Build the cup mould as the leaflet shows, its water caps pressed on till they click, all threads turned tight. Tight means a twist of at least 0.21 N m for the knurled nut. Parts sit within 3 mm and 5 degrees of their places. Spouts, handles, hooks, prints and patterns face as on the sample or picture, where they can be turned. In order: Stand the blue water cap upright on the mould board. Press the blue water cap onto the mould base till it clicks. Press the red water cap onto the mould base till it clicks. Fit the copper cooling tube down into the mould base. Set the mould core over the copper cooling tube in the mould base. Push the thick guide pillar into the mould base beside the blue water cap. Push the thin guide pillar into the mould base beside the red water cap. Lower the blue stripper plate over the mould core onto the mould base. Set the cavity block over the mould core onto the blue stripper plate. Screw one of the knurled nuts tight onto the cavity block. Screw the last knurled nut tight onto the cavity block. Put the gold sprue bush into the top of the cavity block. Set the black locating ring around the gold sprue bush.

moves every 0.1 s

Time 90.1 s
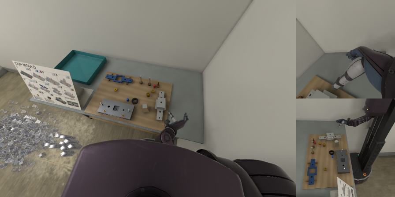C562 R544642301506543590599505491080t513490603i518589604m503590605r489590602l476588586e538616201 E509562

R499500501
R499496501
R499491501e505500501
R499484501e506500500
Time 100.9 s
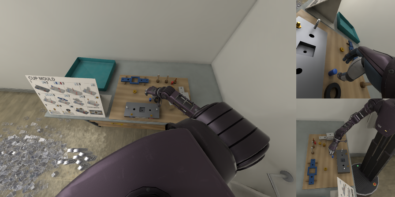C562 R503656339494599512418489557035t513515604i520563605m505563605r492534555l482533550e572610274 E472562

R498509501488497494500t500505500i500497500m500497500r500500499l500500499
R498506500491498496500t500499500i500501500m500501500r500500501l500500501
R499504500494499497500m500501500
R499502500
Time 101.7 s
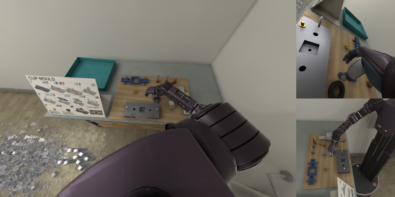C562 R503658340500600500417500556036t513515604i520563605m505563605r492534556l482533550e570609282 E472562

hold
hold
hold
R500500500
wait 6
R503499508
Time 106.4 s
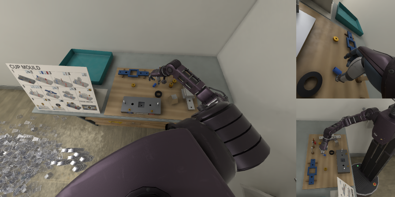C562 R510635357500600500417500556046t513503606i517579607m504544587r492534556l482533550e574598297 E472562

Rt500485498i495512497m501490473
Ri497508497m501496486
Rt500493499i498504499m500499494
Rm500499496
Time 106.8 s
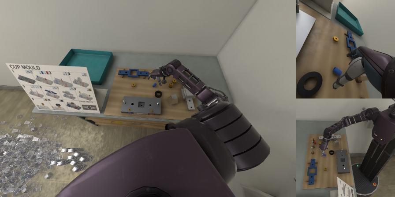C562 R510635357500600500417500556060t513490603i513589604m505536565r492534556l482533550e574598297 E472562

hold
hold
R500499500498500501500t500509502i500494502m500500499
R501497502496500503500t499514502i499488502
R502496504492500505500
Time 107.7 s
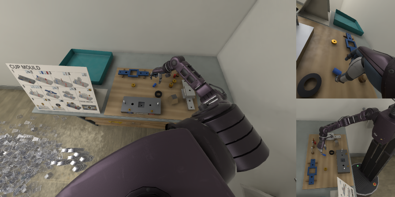C562 R512634360488598482417500556037t513504606i513572606m505536562r492534556l482533550e572596301 E472562

R505504508482499511500t500508499e493488519
R505505508483500511500t500509500e492486520
R505506507483500511500t500501500i500497499e488488520
R504507506485500510500t500504500i500493499m500500499r500500499l500500499e484491519
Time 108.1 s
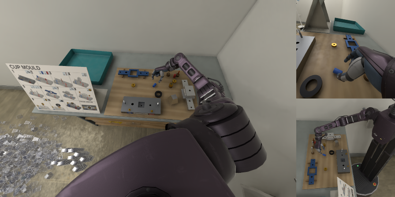C562 R514636363472586457416500555025t513512605i513563606m505536562r492534556l482533550e568592308 E472562

R502507504487500508500t500503500i500499500m500501500e483494517
R500506502490500506500i500501500e484495513
R500505500493500504500i500501500m500500501e488497509
Rt500502500i500501500r500500501l500500501e493498505
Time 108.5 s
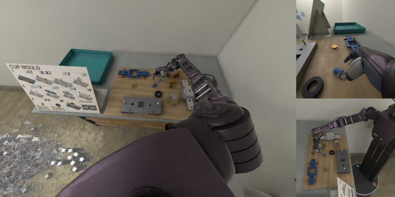C562 R514638364464576445416500555022t513514605i513562605m505537562r492534555l482533549e562590314 E472562

R500501499
hold
hold
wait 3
R500499498
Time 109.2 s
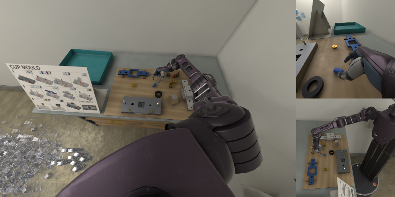C562 R514639364464575444416500555021t513516605i513562605m505536563r492534556l482533550e561590314 E472562

hold
hold
hold
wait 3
R497504496
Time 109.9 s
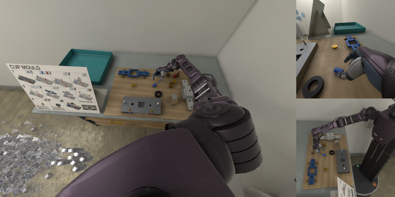C562 R514639364464575444416500555021t513516605i513562605m505536563r492534556l482533550e561590314 E472562

R495510494
R494516491500501500500e501504497
R494518490e501504496
R495517492
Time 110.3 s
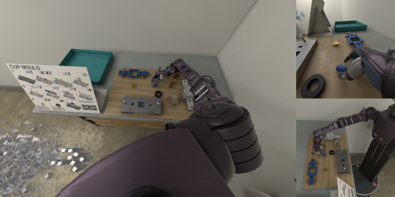C562 R512645361463575444417500556021t513516605i513562605m505536563r492534556l482533550e562591313 E472562

R497513495
R499508498
hold
hold
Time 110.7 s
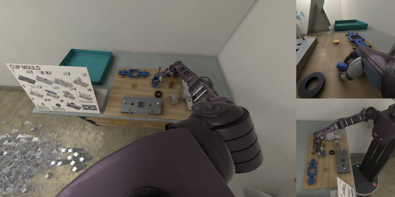C562 R512648360463575444417500556021t514516605i513562605m505536563r492534556l482533550e560593313 E472562

hold
Rt499505500i500496500
hold
Ri500495500
Rt499506500i500495500
Rt499506500i500495500
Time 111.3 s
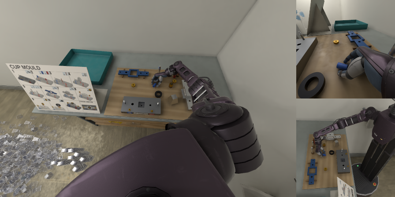C562 R512648360463575445417500556015t514520605i513559606m505536563r492534556l482533550e560593313 E472562

R499500498500500500500t499506500i500494500
Rt499506499i500493499
Rt499507499i500493499
Ri500494499
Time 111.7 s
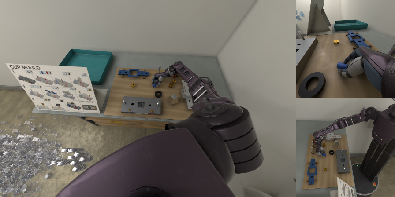C562 R512648360463574444417500556007t514524605i513553605m505536563r492534556l482533550e560593313 E472562

Ri500496500
Rt499504499i500497499m500500499r500500499l501500499
Rt499509497i501493497m500500498r500500497l501500498
Ri501492497m500500497
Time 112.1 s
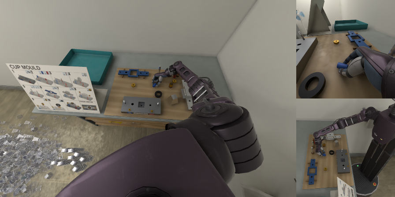C562 R512648360463574444417500556006t514525605i513551605m505537561r492534554l482533549e560593313 E472562

Rt499508498i501494499l501500498
Rt499506498i500495499m500500497r500500498l500500498
R499500500t499505499i500496499r500500498l500500498
Rt500506499i501496499m500500497
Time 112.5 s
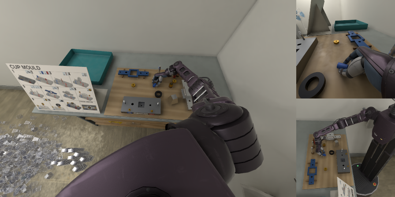C562 R512648360463574444417500556006t514525605i513551605m505537558r492534552l482533547e560593313 E472562

Rt500507499i501495499r500501498l500501499
R499499499t500509498i501494498m500500498l500501499
R499494499t499510497i501493497m500500498r500501498l500501498
R499488499t499509498i501493498
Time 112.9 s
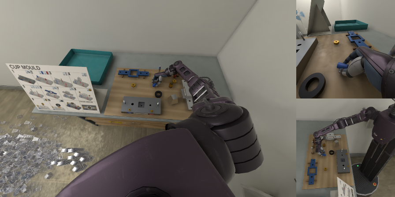C562 R512646360463574444417500556006t513526605i513552605m505537556r492535550l482534545e560593312 E472562

R499486499503498498500t500505499i501496499
R498488499507497496500
R496490500511495494500m500500501r500500501l500500501
R494491500513494492500
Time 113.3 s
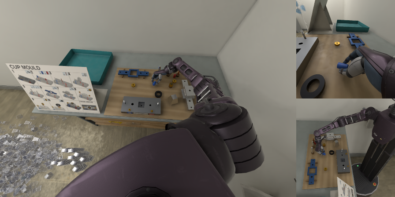C562 R511642361471582451414500551006t513526605i514552605m505537556r492535550l482534545e565591311 E472562

R492493500515493492500
R492494500516493492500
R492496500517492492500
R493496501517492492500
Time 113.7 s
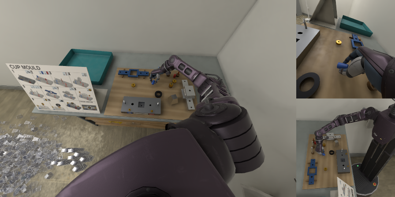C562 R509641362485594468409500542006t513526605i514552605m505537556r492535550l482534546e568589311 E472562

R492497500517492493500
R492497500517493493500
R493498500517493494500
R493498500517493494500
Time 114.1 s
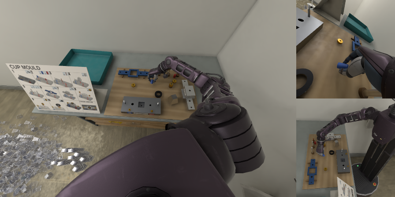C562 R506640363496599490405500533006t513526605i514552605m505537556r492535550l482534546e571587310 E472562

R493499499517492494500t502505499i500495499m500500501
R493499499518492495500
R494500499518492496500
R494500499518493496500
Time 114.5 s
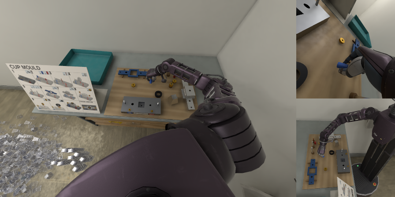C562 R504640364503599514402499522006t515526605i513553606m505537557r492535550l482534546e573587309 E472562

R493500499518493496500
R493500499518493497500
R493501500518492497500
R494502500518492498500
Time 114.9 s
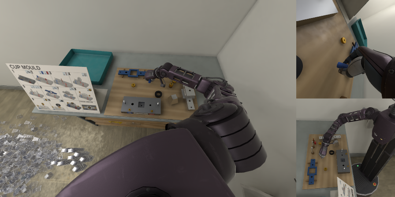C562 R502640365504592539401500512006t515526605i513553606m505537557r492535550l482534546e574588307 E472562

R493502500518492498500
R494503500518493499500t499504499
R493503500519493499500
R494504500518493500500
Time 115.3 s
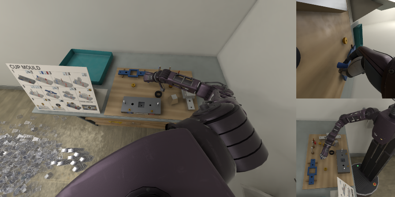C562 R499641366501579561400500502006t514526605i513553606m505537557r492535550l482534546e575591303 E472562

R495505500516493500500
R496505500513494500500
R497505500510496500500
R498504499507498500500
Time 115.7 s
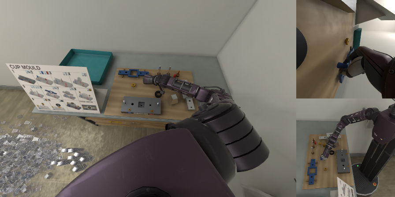C562 R498643366496569572400500495006t514526605i513553606m505537557r492535550l482534546e575595300 E472562

R499502499504499500500
hold
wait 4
R499502499
R499504500
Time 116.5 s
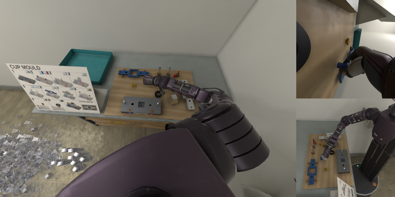C562 R498644367495567574400500494006t514526605i513553606m505537557r492535550l482534546e575596299 E472562

R499505499
R500504500
R500503499
R499502499
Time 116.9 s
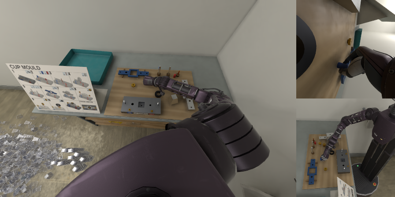C562 R498645367495567574400500494006t514526605i513553606m505537557r492535550l482534546e574596299 E472562

R499501499
R499501499
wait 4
R499501500
hold
hold
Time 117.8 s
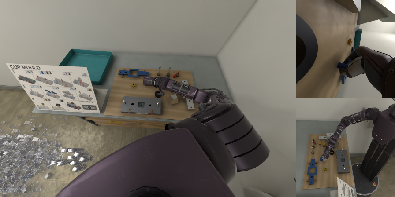C562 R498646367495567574400500494007t513525605i513553606m505537557r492535550l482534546e574597299 E472562

Rt501503499
Rt500501500i500499500
Rt500499500i500501500
Rt500497500i500503500
Rt500495500i500505500
Rt500489500i500511500m500500502r500500502l500500501
Rt500492500i500509500r500499503l501499502
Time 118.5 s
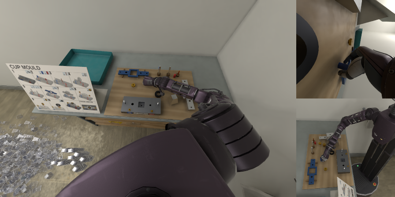C562 R498646367495567574400500494014t513520605i513558606m505537557r492535551l482534546e574597299 E472562

Rl501499503
Rm500500504r500499502
Rr500500502
Rl500500501
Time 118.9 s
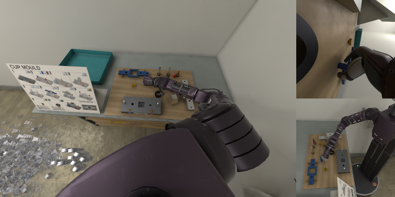C562 R498646367495567574400500494022t513515605i513564606m505536561r492533554l483533549e574597299 E472562

Rl500500501
Rr500500501l500500501
Rl500500501
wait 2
R500495497
R500489494
R500483491
